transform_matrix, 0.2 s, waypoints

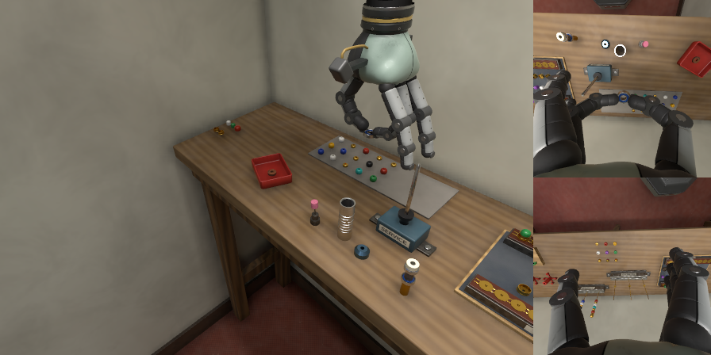R 476 -467 256, 0 0 -100, 0 100 0, 126, tips 0 -75 145, 23 74 147, 0 74 147, -23 74 147. L 613 105 179, -4 -3 -100, 9 100 -3, 11, tips 0 17 129, 23 -78 145, 0 -12 131, -23 -79 145. Base. Camera 220 -122 442, 50 61 -61, 74 -67 -7
right matrix: -1.000 0.000 -0.002 0.476 0.000 1.000 0.001 -0.467 0.002 0.001 -1.000 0.256; gripper: 0.126; thumb: 0.000 -0.075 0.145; index: 0.023 0.074 0.147; middle: 0.000 0.074 0.147; ring: -0.023 0.074 0.147
left matrix: -0.995 0.095 -0.043 0.613 0.096 0.995 -0.027 0.105 0.040 -0.031 -0.999 0.179; gripper: 0.011; thumb: 0.000 0.017 0.129; index: 0.023 -0.078 0.145; middle: 0.000 -0.012 0.131; ring: -0.023 -0.079 0.145
base: 0.000 0.000 0.000

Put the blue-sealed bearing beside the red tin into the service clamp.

right matrix: -1.000 0.000 -0.002 0.476 0.000 1.000 0.002 -0.467 0.002 0.002 -1.000 0.256
left matrix: -0.999 0.001 -0.038 0.621 0.002 0.999 -0.033 0.056 0.038 -0.033 -0.999 0.184; gripper: 0.000; thumb: 0.000 0.009 0.125; middle: 0.000 0.000 0.125
